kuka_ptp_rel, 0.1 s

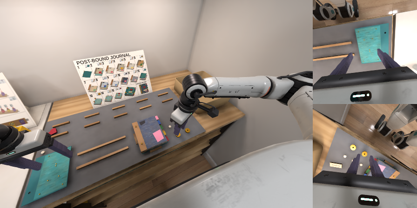R joints 74 59 -83 129 -101 90 -136, 346 -222 75, 1 0 -100, -44 90 0, 37. L joints 74 68 -81 115 -97 87 -130, 400 309 75, 0 -2 -100, -6 100 -2, 98. Torso joints 358. Base. Camera 145 -28 527, 64 -24 -73, -35 -94 0

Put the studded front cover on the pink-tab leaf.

R: PTP_REL {A1 -0.01, A2 0.04, A3 0.00, A4 -0.02, A5 0.00, A6 -0.03, A7 -0.05}
L: PTP_REL {A1 -0.35, A2 1.93, A3 0.30, A4 -1.04, A5 0.41, A6 -0.41, A7 -2.94}
